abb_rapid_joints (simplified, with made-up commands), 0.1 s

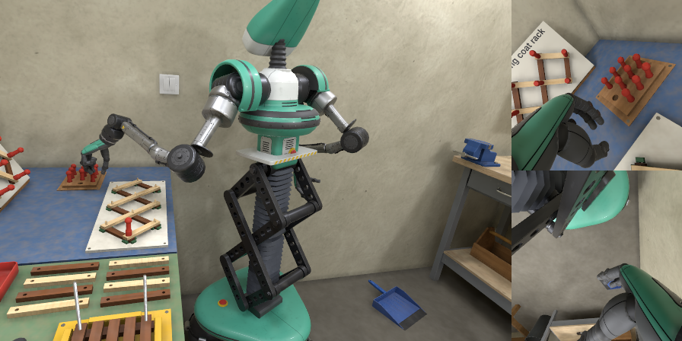R joints -55 10 0 132 0 -109 0, -55 -261 -18, -94 -18 -28, 29 -4 -95, 96, tips 15 -12 123, 21 106 124, 4 106 125, -13 107 122, -28 104 102. L joints -15 39 28 110 25 -75 33, 387 536 96, -1 0 -100, -76 -65 0, 26, tips 15 -26 124, 24 -67 126, 6 -68 125, -10 -40 66, -21 -39 59. Torso joints 316. Base. Camera -808 957 557, 64 -69 -34, -71 -70 9
T_ROB_R: MoveAbsJ [-55.2,10.5,-0.2,131.8,0.0,-109.3,-0.1], v10, fine, tool0;
T_ROB_R: g_MoveTo 96.0;
T_ROB_R: Set_thumb [15.0,-12.0,123.1];
T_ROB_R: Set_index [21.1,105.7,124.2];
T_ROB_R: Set_middle [4.0,106.4,125.3];
T_ROB_R: Set_ring [-12.5,106.7,121.6];
T_ROB_R: Set_little [-28.1,104.4,102.2];
T_ROB_L: MoveAbsJ [-14.9,39.4,28.5,110.4,24.6,-74.6,33.1], v10, fine, tool0;
T_ROB_L: g_MoveTo 26.5;
T_ROB_L: Set_thumb [15.3,-26.0,124.1];
T_ROB_L: Set_index [23.8,-67.4,125.8];
T_ROB_L: Set_middle [6.3,-67.6,125.3];
T_ROB_L: Set_ring [-9.6,-40.0,66.3];
T_ROB_L: Set_little [-21.0,-39.1,59.4];
Set_torso [316.4];
Set_base [0.0,0.0,0.0];

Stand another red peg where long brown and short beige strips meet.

T_ROB_R: Set_thumb [14.9,-12.0,123.1];
T_ROB_R: Set_index [21.1,105.6,124.3];
T_ROB_R: Set_middle [3.9,106.3,125.3];
T_ROB_R: Set_ring [-12.6,106.7,121.6];
T_ROB_L: MoveAbsJ [-4.5,43.5,19.2,101.7,27.1,-71.4,30.5], v500, fine, tool0;
T_ROB_L: g_MoveTo 25.9;
T_ROB_L: Set_thumb [15.3,-26.1,124.1];
T_ROB_L: Set_index [24.6,-67.2,125.8];
T_ROB_L: Set_middle [6.3,-67.7,125.3];
T_ROB_L: Set_ring [-9.6,-40.0,66.4];
T_ROB_L: Set_little [-21.4,-39.3,58.7];
Set_base [0.1,0.0,0.0];
